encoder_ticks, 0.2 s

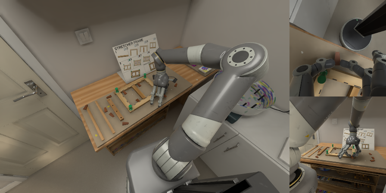R joints 73 44 72 111 -75 94 -135, 456 -177 60, -26 -8 -96, -58 81 9, 12, tips 0 -20 158, 30 108 170, 0 16 160, -30 108 169. Torso joints 707. Camera 11 130 690, 59 -22 -78, -35 -94 0
2876,2549,2872,3313,1192,3118,516,12,0,-20,158,30,108,170,0,16,160,-30,108,169,707

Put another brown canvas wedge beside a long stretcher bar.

2875,2548,2900,3288,1213,3135,536,0,0,-16,157,30,109,169,0,11,158,-30,108,169,706
